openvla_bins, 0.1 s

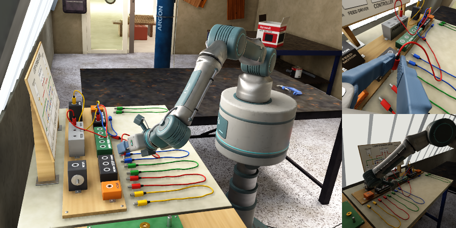R -153 115 1142, -65 26 72, 73 -5 68, 11. Base. Camera 655, 7 -92 -38

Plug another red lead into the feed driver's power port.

123 127 128 147 116 135 0 128 128 128
